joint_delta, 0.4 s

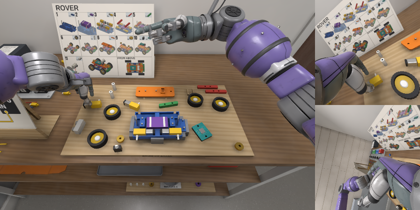R joints 96 25 -51 63 141 -77 38, 542 13 1103, -71 67 20, 58 73 -35, 52, tips 15 1 124, 15 92 125, 7 44 75, -10 41 66. L joints 131 59 -120 114 47 -56 80, 541 247 862, 0 1 -100, -99 -11 0, 17, tips 15 -24 125, 15 -69 125, 6 -43 74, -10 -40 66. Torso joints 380. Base. Head 0 50. Camera 179 0 1254, 64 0 -77, 0 -100 0

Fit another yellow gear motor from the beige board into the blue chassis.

R500500500501500500499499t500500500i500499500m500500500r500500499 L467492499487466514521494t500494500i500504501m500500500r500500500 B500500500
